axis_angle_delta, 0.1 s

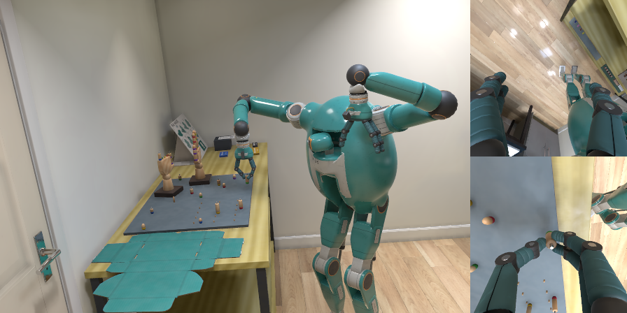R 311 -351 927, 0 -1 -100, -67 75 -1, 6, tips 0 -11 145, 12 12 146, -12 12 146. L 368 348 1177, 0 0 -100, 0 -100 0, 126, tips 0 75 145, 12 -74 147, -12 -74 147. Base. Camera 1550 1196 1560, -59 -77 -26, -77 63 -11

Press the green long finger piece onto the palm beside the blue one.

right position: 0.0 0.0 0.0; gripper: 0.0; thumb: 0.0 0.6 -0.2; index: 0.0 -0.5 -0.2; middle: 0.0 -0.5 -0.2
left position: 0.0 0.0 0.0
base: 0.1 -0.2 0.6
